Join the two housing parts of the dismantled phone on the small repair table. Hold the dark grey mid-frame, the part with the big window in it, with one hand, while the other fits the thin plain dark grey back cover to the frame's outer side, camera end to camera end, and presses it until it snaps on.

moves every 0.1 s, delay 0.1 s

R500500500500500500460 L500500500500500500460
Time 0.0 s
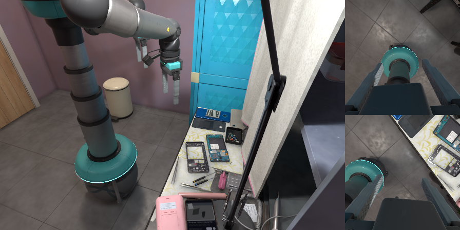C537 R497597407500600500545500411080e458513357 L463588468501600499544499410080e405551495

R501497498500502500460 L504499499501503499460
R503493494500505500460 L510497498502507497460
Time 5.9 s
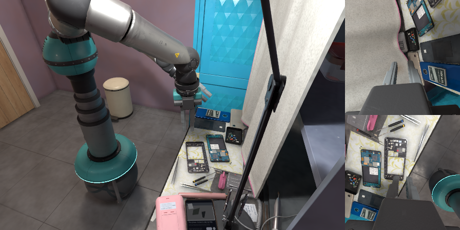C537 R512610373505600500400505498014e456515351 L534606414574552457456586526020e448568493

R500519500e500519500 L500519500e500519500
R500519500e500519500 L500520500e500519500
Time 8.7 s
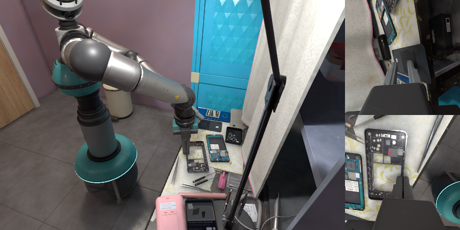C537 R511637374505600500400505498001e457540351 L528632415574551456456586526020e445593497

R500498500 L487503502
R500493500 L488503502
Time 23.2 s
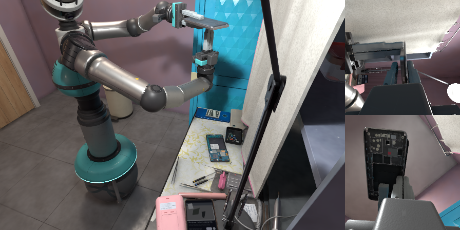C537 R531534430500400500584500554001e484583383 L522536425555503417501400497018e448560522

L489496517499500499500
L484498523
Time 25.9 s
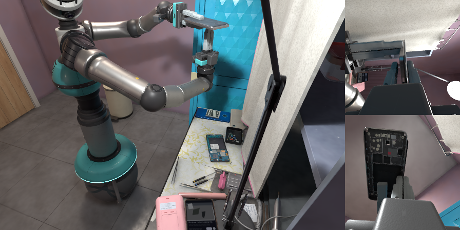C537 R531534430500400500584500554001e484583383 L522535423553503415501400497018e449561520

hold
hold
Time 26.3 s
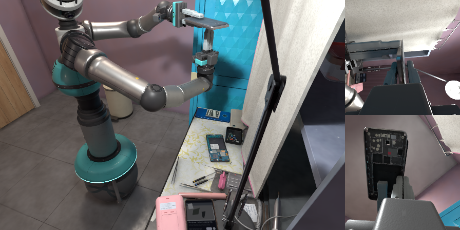C537 R531534430500400500584500554001e484583383 L523535422553502415500400498018e449561519

L510500485
L507500490
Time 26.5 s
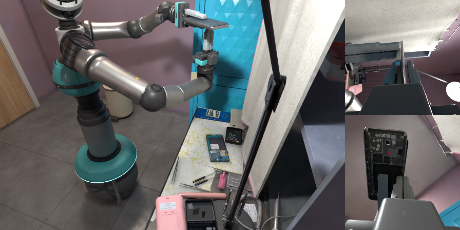C537 R531534430500400500584500554001e484583383 L526535419553502415500400498018e451561515

L505500492
L505500491
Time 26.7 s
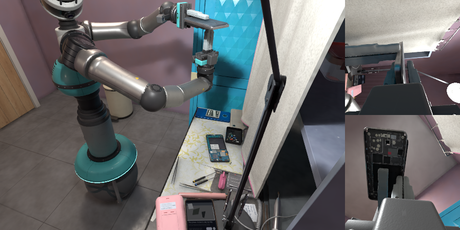C537 R531534430500400500584500554001e484583383 L527535417553502415500400498018e451560513

L506500491
L506500492
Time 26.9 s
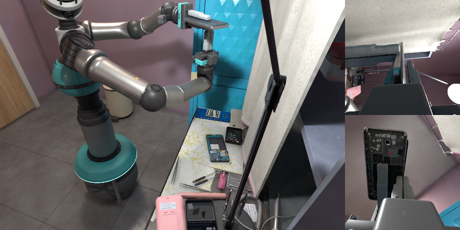C537 R531534430500400500584500554001e484583383 L528535415553502415500400498018e452560510

L505500493
L504500494
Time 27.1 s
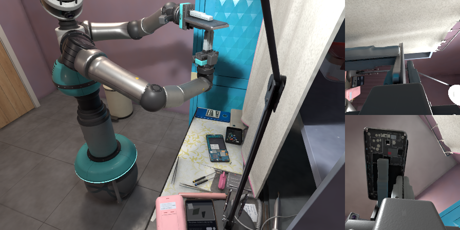C537 R531534430500400500584500554001e484583383 L529535413553502415500400498018e453560508

L503500495
L503500496
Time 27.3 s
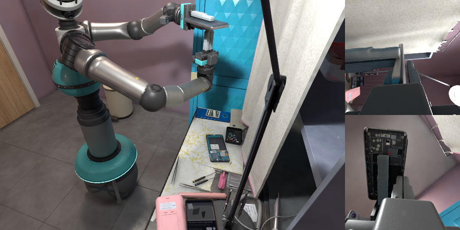C537 R531534430500400500584500554001e484583383 L530535412553502415500400498018e453560506

L502500497
L500500500
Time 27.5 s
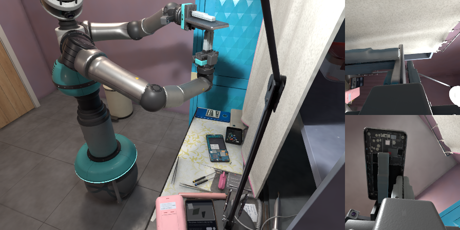C537 R531534430500400500584500554001e484583383 L530535411553502415500400498018e453560506

L494499509
L488499519
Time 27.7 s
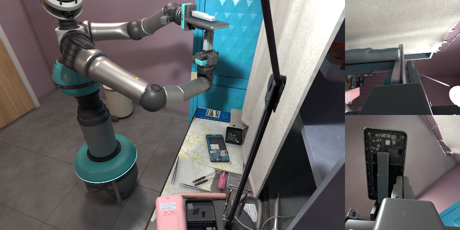C537 R531534430500400500584500554001e484583383 L529535413553502415500400498018e453560508

L485500524e492501530
L486501522
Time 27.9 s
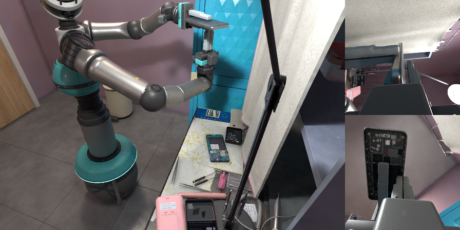C537 R531534430500400500584500554001e484583383 L526535418553502415500400498018e451560514

L491500514
hold
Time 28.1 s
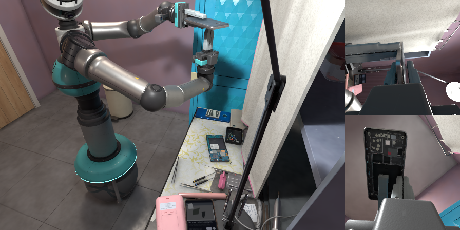C537 R531534430500400500584500554001e484583383 L524535422553502415500400498018e450561518

hold
L500500500
hold
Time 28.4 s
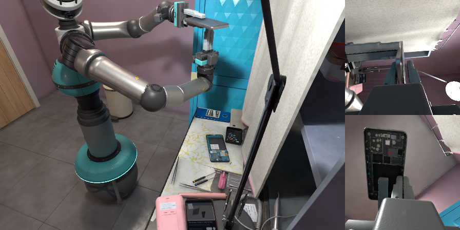C537 R531534430500400500584500554001e484583383 L524535422553502415500400498018e450561518

L500500500500500500489
hold
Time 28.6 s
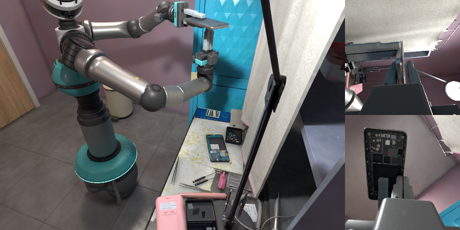C537 R531534430500400500584500554001e484583383 L524535422553502415500400498015e450561518

hold
hold
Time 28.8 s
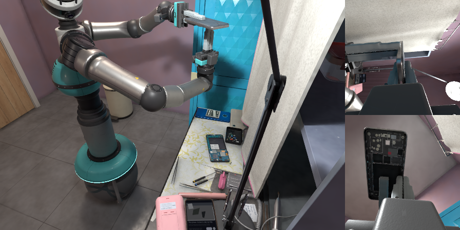C537 R531534430501400500584500554001e484583383 L524535422553501415500400498008e450561518

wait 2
L500500500500500500510
hold
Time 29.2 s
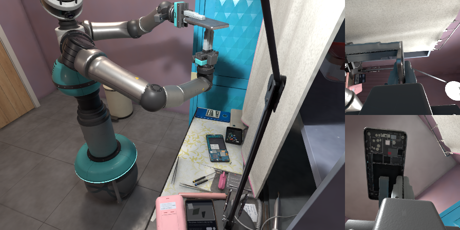C537 R531534430501400500584500554001e484583383 L524535422553501415500400499008e450561518

hold
hold
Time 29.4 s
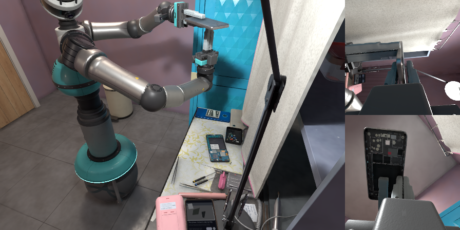C537 R531534430501400500584500554001e484583383 L524535422553501415500400499018e450561518

L500501500501500501500
L500503500
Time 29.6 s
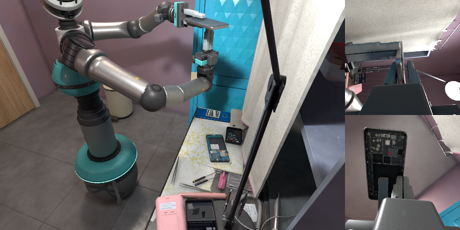C537 R531534430500400500584500554001e484583383 L524535422553501415500400498018e450561518

L500504501501500501500
L498504503501500501500
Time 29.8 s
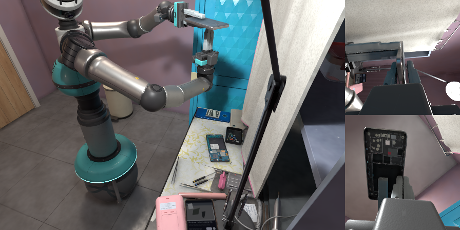C537 R531534430500400500584500554001e484583383 L524536422553503415501400497018e449561518

L497501505
L496500506
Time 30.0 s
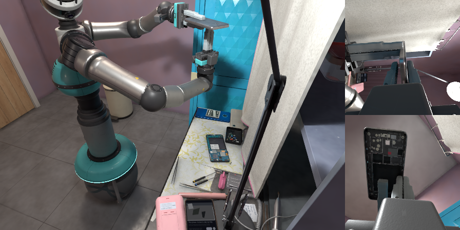C537 R531534430500400500584500554001e484583383 L523536422553503415501400497018e449561519

L496499506
L495497507500500499500
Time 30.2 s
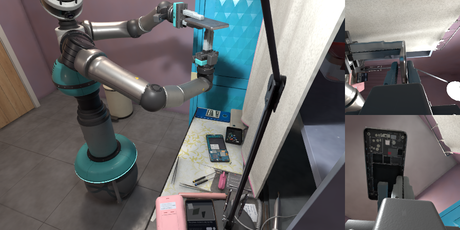C537 R531534430500400500584500554001e484583383 L522536424553504415502400497018e448561521

L494495510499500499500
L490496517
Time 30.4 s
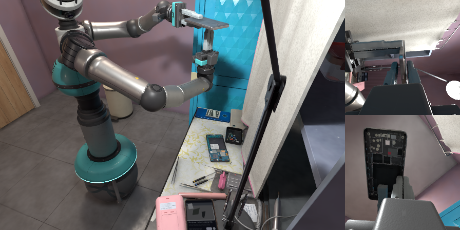C537 R531534430500400500584500554001e484583383 L521535426553503415501400497018e448561523

L485498524499500500500
L483499527499500499500
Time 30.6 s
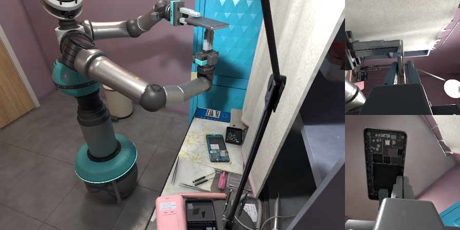C537 R531534430500400500584500554001e484583383 L519534430553502415501400498018e445563528

L484499525e485503524
L490500514e490501515
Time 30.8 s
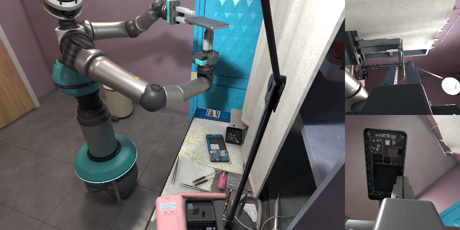C537 R531534430500400500584500554001e484583383 L515534436553501415500400499018e442564533

L496500504
hold
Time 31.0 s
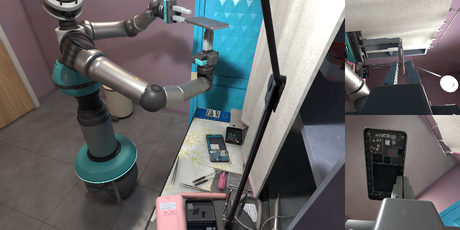C537 R531534430500400500584500554001e484583383 L513534438553501415500400499018e441564534

hold
R504499496499499505500 L496500507500500500522
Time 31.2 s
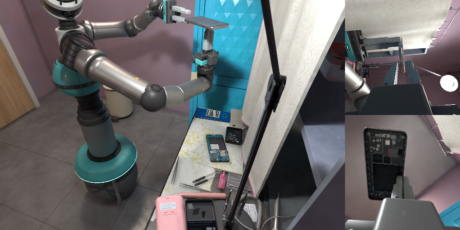C537 R531534430500400500584500554001e484583383 L513534438553501415500400499018e441564534

R508498490498498511500 L489500516
R512498484495497518500 L480500528
